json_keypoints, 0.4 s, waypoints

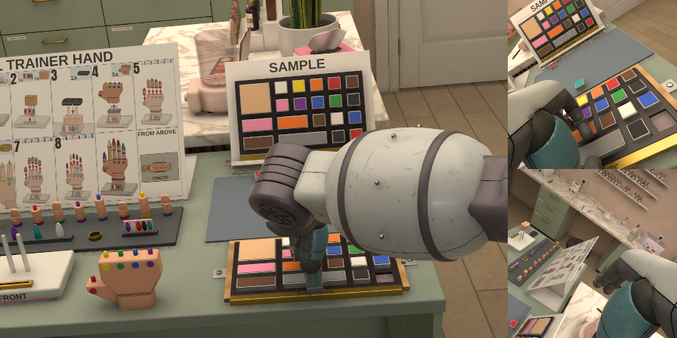R 647 -250 466, 0 0 -100, 100 0 0, 119, tips 21 -14 152, 30 130 154, 6 130 155. L 673 241 -22, -4 0 -100, -3 100 1, 15, tips 24 -32 133, 26 -79 135, 9 -56 80. Camera 718 1156 628, 2 -89 -45, -100 2 -10
{"right": {"points": [646.9, -249.6, 585.9, 577.2, -249.5, 466.1, 716.2, -249.5, 465.8], "thumb": [21.3, -13.6, 151.9], "index": [30.0, 129.6, 153.6], "middle": [5.7, 130.2, 154.5]}, "left": {"points": [677.2, 240.8, 97.6, 672.3, 258.7, -22.2, 673.3, 224.0, -22.4], "thumb": [23.9, -32.1, 133.4], "index": [26.4, -78.9, 134.8], "middle": [8.6, -55.6, 79.5]}}

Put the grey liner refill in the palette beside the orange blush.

{"right": {"points": [646.9, -249.8, 585.9, 577.1, -249.7, 466.1, 716.1, -249.7, 465.8]}, "left": {"points": [677.3, 242.7, 102.1, 672.5, 258.1, -18.2, 673.9, 221.8, -17.4], "thumb": [23.9, -32.6, 133.4], "index": [25.4, -82.9, 135.8], "middle": [8.6, -55.6, 79.2]}}
